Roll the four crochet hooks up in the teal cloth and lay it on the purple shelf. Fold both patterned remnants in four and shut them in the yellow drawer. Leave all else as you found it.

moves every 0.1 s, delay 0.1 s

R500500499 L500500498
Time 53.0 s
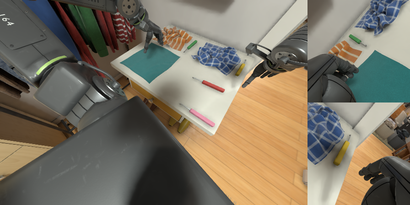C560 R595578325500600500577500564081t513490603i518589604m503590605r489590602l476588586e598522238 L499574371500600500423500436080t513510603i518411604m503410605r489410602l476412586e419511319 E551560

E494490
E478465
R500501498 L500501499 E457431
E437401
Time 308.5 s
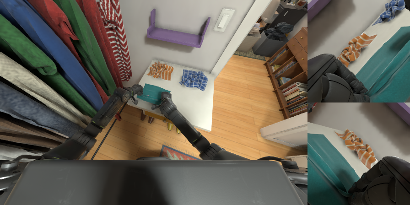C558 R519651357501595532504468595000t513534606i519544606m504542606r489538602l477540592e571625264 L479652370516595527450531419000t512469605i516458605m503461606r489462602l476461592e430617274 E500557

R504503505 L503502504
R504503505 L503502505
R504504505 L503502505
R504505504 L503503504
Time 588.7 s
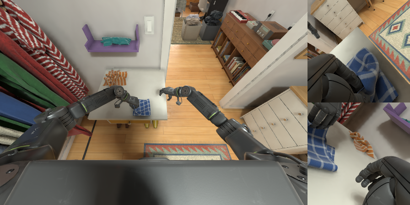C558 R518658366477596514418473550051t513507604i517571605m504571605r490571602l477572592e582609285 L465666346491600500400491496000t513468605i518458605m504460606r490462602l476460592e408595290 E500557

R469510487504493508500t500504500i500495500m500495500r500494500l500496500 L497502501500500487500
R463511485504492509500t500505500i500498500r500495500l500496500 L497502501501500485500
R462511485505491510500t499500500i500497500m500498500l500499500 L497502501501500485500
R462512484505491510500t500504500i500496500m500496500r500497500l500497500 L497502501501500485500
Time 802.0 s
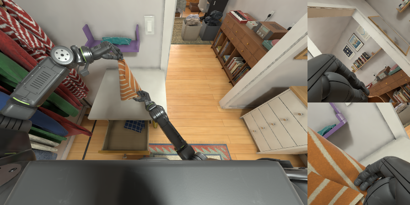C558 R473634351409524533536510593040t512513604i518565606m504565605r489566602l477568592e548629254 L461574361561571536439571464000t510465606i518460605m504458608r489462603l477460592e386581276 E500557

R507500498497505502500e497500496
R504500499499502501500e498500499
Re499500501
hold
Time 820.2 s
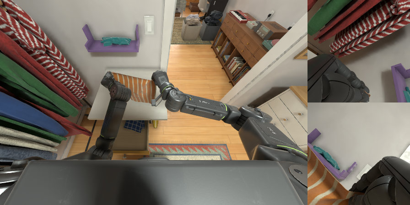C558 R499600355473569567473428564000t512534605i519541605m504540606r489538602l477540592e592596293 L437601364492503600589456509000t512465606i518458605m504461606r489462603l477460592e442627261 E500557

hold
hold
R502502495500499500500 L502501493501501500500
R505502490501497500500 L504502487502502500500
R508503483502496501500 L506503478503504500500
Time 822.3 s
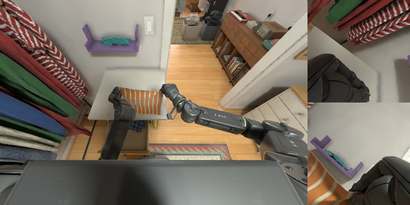C558 R511612346463567564466426558000t512534605i519541605m504540606r489538602l477540592e606595278 L448613347500504600583444502000t513465606i518458606m504461606r489462603l477460592e444630240 E500557

R500514524499502499500 L500514520495500498500
R500514523498502499500e490500512 L500514520495501498500
R500515522498503499500e490500512 L500514519496501498500
R499516521e489501511 L500516519496501498500
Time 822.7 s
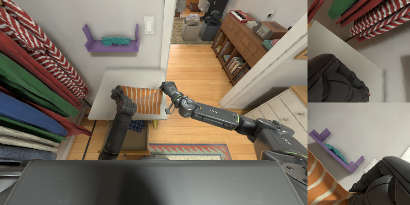C558 R511618355465569563467428561000t512534605i519541605m504540606r489538602l477540592e602597281 L448618355500511599581442506000t513465606i518458606m504461606r489462603l477460592e446629247 E500557

R499517520499503499500 L499517519496500497500
R500518520499503499500 L500518519496501497500
R500518520499503499500 L500518520496501497500
R500519520499503499500 L500518520496501497500
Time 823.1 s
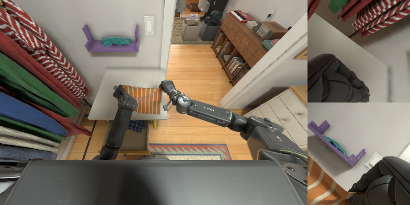C558 R511623362467570563468429562000t512534605i519541605m504540606r489538602l477540592e599598284 L448624361501514599580440508000t513465606i518458606m504462606r489462603l477460592e447629252 E500557

R500518519499503499500 L500518520496501497500
R500518519498503499500 L500518519497500497500
R500519519 L500519519497500497500e499496519
R500519519499502500500 L500519519497501497500
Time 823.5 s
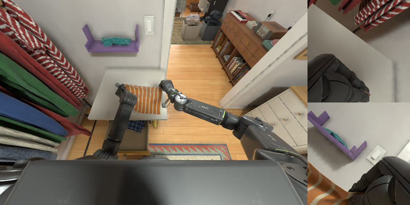C558 R511630370471572563469430565000t512534605i519541605m504540606r489538602l477540592e593602286 L448631369502519598577437510000t513465606i518458606m504462606r489462603l477460592e448628259 E500557

R500520519499501499500 L500519519497501498500
R500520519 L500519518497501498500
R500520518499500499500e485502509 L500519518497501497500
R501520518 L500519518497501497500
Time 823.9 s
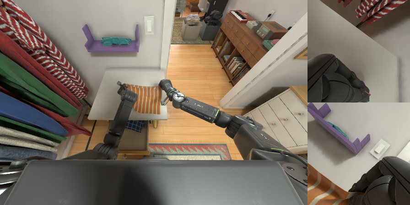C558 R511636376472573562469431566000t512534605i519541605m504540606r489538602l477540592e588604287 L448637375503522598576436512000t513465606i518458606m504462606r489462603l477460592e448626263 E500557

R500519518498500500500 L500519517497500497500
R500516515 L500517515497500498500
R500513512 L500513511
L500508506
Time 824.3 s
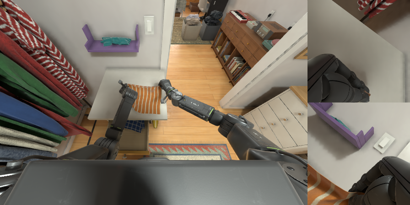C558 R511643382471574561469433567000t512534605i519541605m504540606r489538602l477540592e583605289 L448643381504525597574434514000t513465606i518458606m504462606r489462603l477460592e449624269 E500557

R500504502
hold
hold
hold
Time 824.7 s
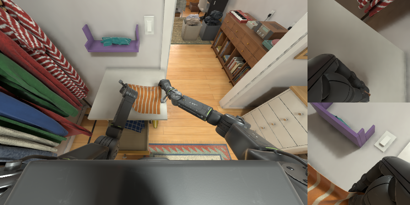C558 R510644383472574561469433567000t512534605i519541605m504540606r489538602l477540592e580606290 L448644383505525597574434514000t513465606i518458606m504462606r489462603l477460592e449623271 E500557

hold
L500500499500500499500
R500496499e501492503 L500495499e499494502
R501488499e501484503 L500487499e499486502
R501478499e502475503 L500478499e500478503
R500471499e503470504 L500471499e500474503
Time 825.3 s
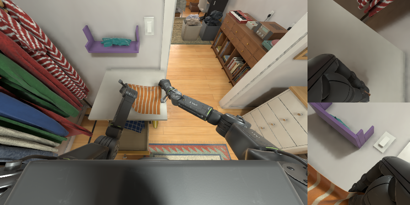C558 R511644383472574561469433567000t512534605i519541605m504540606r489538602l477540592e581607290 L448644383505525597573433514000t513465606i518458606m504462606r489462603l477460592e449624271 E500557

R500470499e503469504 L500470499e500473503
R500472499e501471503 L500472499e500473502
R500475499e500472502 L500475499e501473502
R500479499e498475500 L500479499e501473502
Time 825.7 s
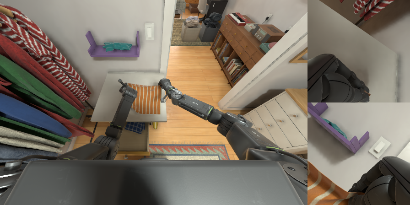C558 R511642383472574561469433567000t512534605i519541605m504540606r489538602l477540592e581606290 L448643383505525597573433514000t513465606i518458606m504462606r489462603l477460592e449625271 E500557

R500487499e497482500 L501487499e500480502
Le500489502
hold
hold
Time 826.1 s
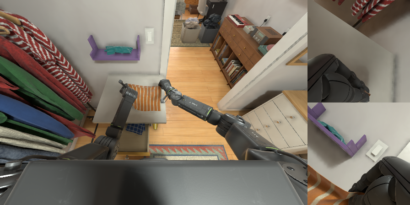C558 R511644383472574561469433567000t512534605i519541605m504540606r489538602l477540592e581606290 L448644383505525597573433514000t513465606i518458606m504462606r489462603l477460592e449624271 E500557

L500500499
hold
hold
hold
R500500498 L500500498
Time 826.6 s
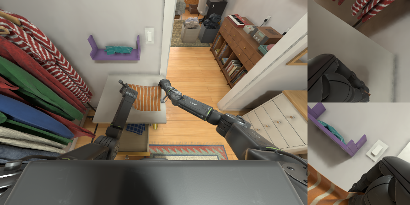C558 R511644383472574561469433567000t512534605i519541605m504540606r489538602l477540592e581606290 L448644383505525597573433514000t513465606i518458606m504462606r489462603l477460592e449623271 E500557

R500497493 L500496493502499498500
R501492487501500500500 L500492487504497496500
R501485477502499500500 L500485478506495493500
R501480470503499501500 L500480470509493491500
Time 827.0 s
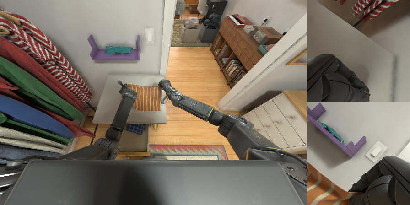C558 R511642381472574561469432567000t512534605i519541605m504540606r489538602l477540592e583605289 L448642380504523597571431514000t513465606i518458606m504462605r489462603l477460592e449624269 E500557

R500477465503498501500 L501477466510492489500
R500476465503498501500 L500476465511492488500e500508471
R500476465503498501500 L500476466510492488500e494506474
R499478466503498502500 L499477466510492489500e495505475
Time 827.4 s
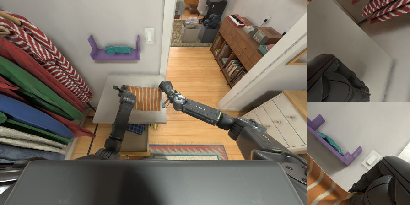C558 R511633370470571563469430564000t512534605i519541605m504540606r489538602l477540592e590604285 L447634369497511599560421511000t513465606i518458606m504462606r489462603l477460592e450628259 E500557

R498480467503498502500 L499480468508493489500
R497481468503497502500e516493491 L498482469506494488500
R497483468503497501500e515493491 L498482470505496488500
R497484468503497501500e514493491 L497483470504496488500
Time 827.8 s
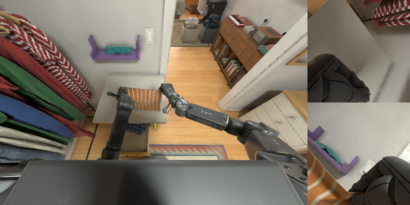C558 R510626358467568565468427561000t512534605i519541605m504540606r489538602l477540592e597602281 L447626358490503599548412508000t513465606i518458606m504462606r489462603l477460592e450629249 E500557

R497484468503497502500 L497484471504496488500
R497484469503497502500 L497484471504496488500e499501482
R497487473502497502500 L498487475503496490500e497501486
R498490479502497501500 L498490481503497493500e498500490
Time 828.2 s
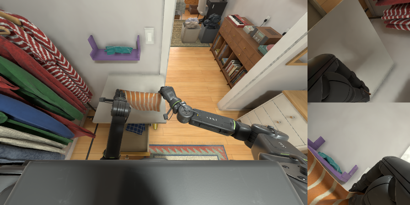C558 R509620348463566566468425557000t512534605i519541605m504540606r489538602l477540592e601601277 L446620348486501599534406505000t513465606i518457606m504462606r489462603l477460592e451630241 E500557

R499494488 L498494489
L499498495501499498500
hold
hold
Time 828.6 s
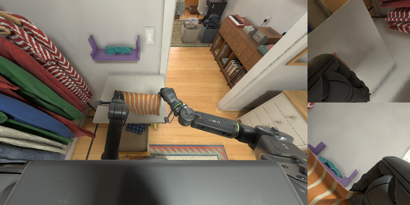C558 R509618344462565566467424556000t512534605i519541605m504540606r489538602l477540592e604600275 L446618345484499599529405504000t514465606i518457606m504462606r489462603l477460592e450630238 E500557

hold
hold
hold
hold
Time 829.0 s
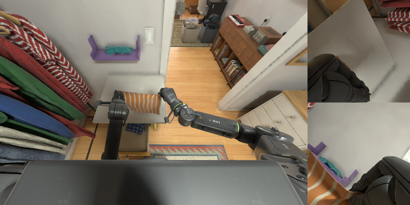C558 R509618344462565566467424556000t512534605i519541605m504540606r489538602l477540592e604600275 L446618345484499599529404504000t514465606i518457606m504462606r489462603l477460592e451630238 E500557

hold
hold
hold
hold
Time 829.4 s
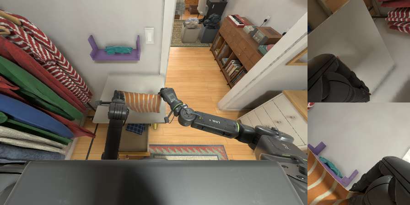C558 R509618344462565566467424556000t512534605i519541605m504540606r489538602l477540592e604600275 L446618345484499599529404504000t514465606i518457606m504462606r489462603l477460592e451630238 E500557

hold
hold
hold
hold
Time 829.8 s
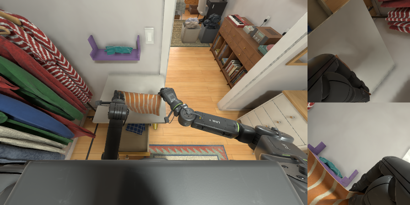C558 R509618344462565566467424556000t512534605i519541605m504540606r489538602l477540592e604600275 L446618345484499599529404504000t514465606i518457606m504462606r489462603l477460592e451630238 E500557

hold
hold
hold
hold
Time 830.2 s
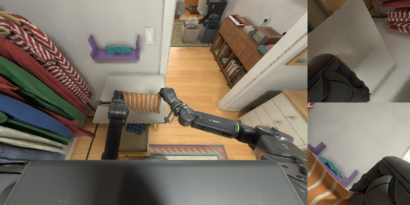C558 R509618344462565566467424556000t512534605i519541605m504540606r489538602l477540592e604600275 L446618345484499599529404504000t514465606i518457606m504462606r489462603l477460592e451630238 E500557

hold
hold
hold
hold
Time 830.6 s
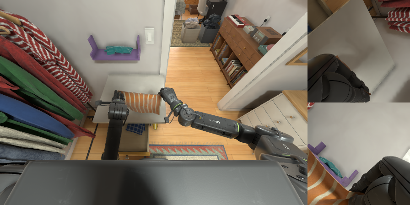C558 R509618344462565566467424556000t512534605i519541605m504540606r489538602l477540592e604600275 L446618345484499599529404504000t514465606i518457606m504462606r489462603l477460592e451630238 E500557

hold
hold
R498502496 L499502496
R497503493 L497503492
R495505489500499500500 L495505488
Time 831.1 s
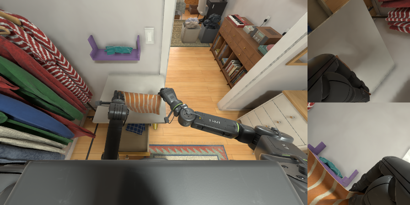C558 R509618343462565566467424556000t512534605i519541605m504540606r489538602l477540592e603600275 L445618344484499599529404504000t514465606i518457606m504462606r489462603l477460592e450630237 E500557

R493507486500498500500 L493506485501500501500
R492508484 L492507483
R492509484500498500500 L492508482500500502500
R492508484500498500500 L492508482
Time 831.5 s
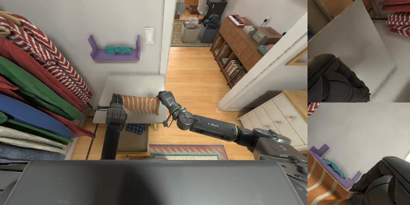C558 R506620339460565565466424555000t512534605i519541605m504540606r489538602l477540592e603602273 L443620339484499599530405504000t514465606i518457606m504462606r489462603l477460592e449629232 E500557

R492508484500498500500 L491508482501500501500e482496482
R492509484500498500500 L491509482501500501500e473495483
R493509486500498500500 L492509484e468495487
R496512494500499500500 L496512493500500500500e473496497
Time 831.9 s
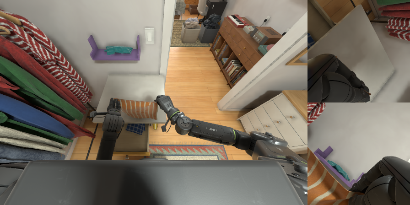C558 R503623333459565564465424554000t512534605i519541605m504540606r489538602l477540592e601605271 L440623333484498599532405503000t513465606i518457606m504462606r489462603l477460592e440627223 E500557

R501515504 L501516504499500498500e484500507
R504517513500502500500 L504517513
R506516519 L506516519498500498500
R507513523499503500500e496498509 L507512523498500499500
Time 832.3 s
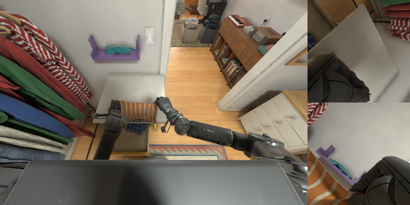C558 R504628336459565564465424554000t512534605i519541605m504540606r489538602l477540592e601606271 L441628335484499599530405504000t514465606i518457606m504462606r489462603l477460592e437627225 E500557

R508510526499503499500e496496513 L508509527497500500500
R508508529499503499500 L508508529497500501500
R508509530498503499500 L508509529497500501500
R508510530498503499500 L508510529497500501500
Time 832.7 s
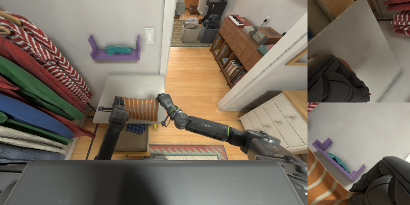C558 R506631345462566565466425557000t512534605i519541605m504540606r489538602l477540592e599606273 L443631345484502599531405507000t513465606i518457606m504462606r489462603l477460592e439629234 E500557

R508511529498503498500 L508511529497500501500
R507512528498503498500 L507513528497500501500
R506515527498503498500 L506515527497501501500
R505517526497503499500e489500514 L505517526496501501500
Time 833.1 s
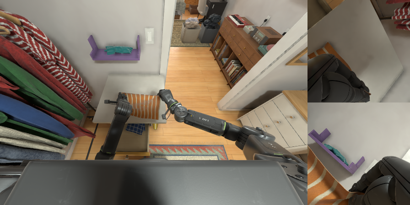C558 R508635356465568564467427560000t512534605i519541605m504540606r489538602l477540592e596606277 L445635355483505598532406510000t513465606i518457606m504462606r489462603l477460592e443629245 E500557

R505518525498503499500e488500513 L504518525496500501500
R503516521498503499500 L504516521
R503513516 L503512516498500500500
R502508509 L502507508
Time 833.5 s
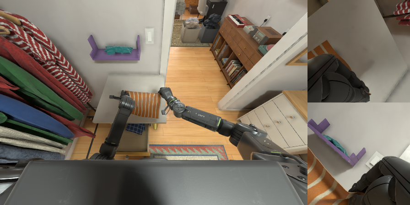C558 R510641364468570563468429563000t512534605i519541605m504540606r489538602l477540592e592607280 L447641364483509598533407514000t513465606i518457606m504462606r489462603l477460592e445629253 E500557

hold
hold
L500501499
hold
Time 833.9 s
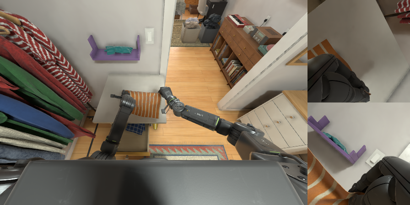C558 R510642366469571563468429563000t512534605i519541605m504540606r489538602l477540592e590608281 L447642365484510598533407515000t513465606i518457606m504462606r489462603l477460592e446628256 E500557

hold
hold
hold
hold
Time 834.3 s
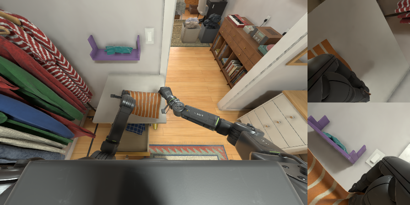C558 R510642366469571563468429563000t512534605i519541605m504540606r489538602l477540592e590608281 L447642365484510598533407515000t513465606i518457606m504462606r489462603l477460592e446628256 E500557

hold
R500504502500501500500 L500503502499501501500
R501507505 L500507506498502502500
R501512509499501500500 L501512512496503503500
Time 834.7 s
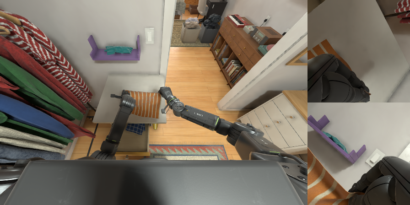C558 R510643367469571564469429563000t512534605i519541605m504540606r489538602l477540592e590608281 L447643366484510598533407515000t513465606i518457606m504462606r489462603l477460592e445628256 E500557

R501516511499502499500 L501516516496504504500
R500519513 L501518518495504505500
R501520513499502499500 L500518518495505505500
R501520513499502500500 L500518518495505505500
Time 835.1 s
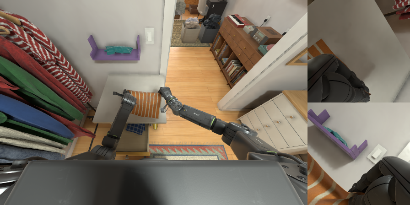C558 R510649371471572563469430565000t512534605i519541605m504540606r489538602l477540592e584610282 L447649373489515598540410519000t513465606i518458606m504462605r489462603l477460592e445626263 E500557

R501520513499502500500 L500519517495505506500
R501520512499502499500e484502508 L501520517494505506500
R501521512498502499500 L501520517494505506500
R501521512498502499500 L501520516494506506500
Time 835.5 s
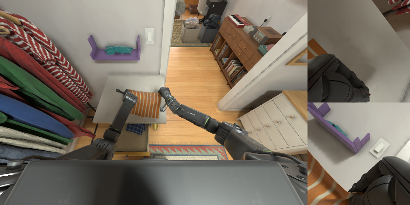C558 R511655376472573563470431566000t512534605i519541605m504540606r489538602l477540592e580612283 L447655378493520598546414522000t513465606i518458606m504462605r489462603l477460592e445625268 E500557

R501521512498502499500 L501520515495506506500
R501518510499502499500 L500517513496505505500
R501514507 L500513510496504504500
R501509504
